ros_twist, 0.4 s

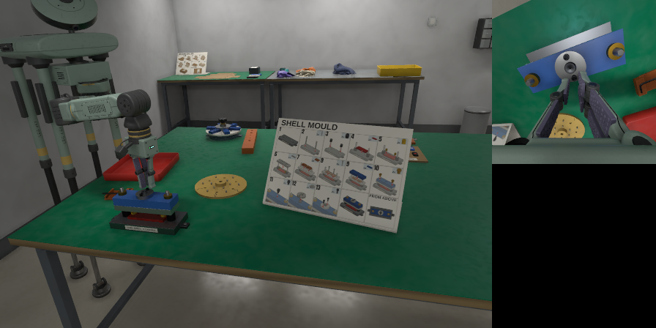R 831 -250 133, 0 0 -100, -100 -2 0, 15. Base. Camera 1608 -820 552, -53 76 -38, 83 56 -5

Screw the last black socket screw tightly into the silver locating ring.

twist: {linear: {x: 0.000, y: 0.000, z: -0.012}, angular: {x: 0.00, y: 0.00, z: 0.02}}
gripper: {position: 0.015}
cmd_vel: {linear: {x: 0.000, y: 0.000}, angular: {z: 0.000}}
